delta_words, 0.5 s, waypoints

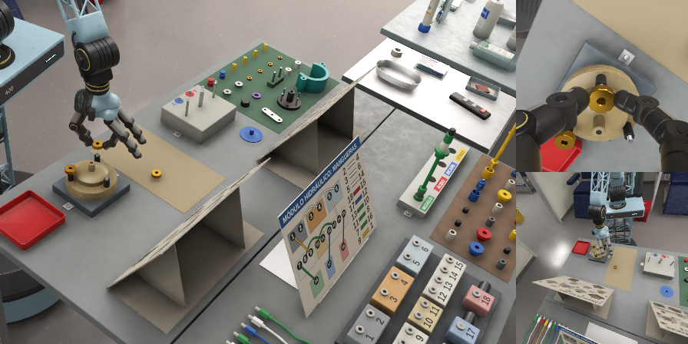R -247 1106 1259, 0 100 0, 100 0 -7, 23, tips 0 -25 175, 30 115 165, 0 22 178, -30 115 165. Base. Camera 1239, 12 67 74, 98 -18 0

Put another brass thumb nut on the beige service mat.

R right 40 down 60 away 78 ccw 13 close 15t500517493i500485510m500472487r500485510 B500500500
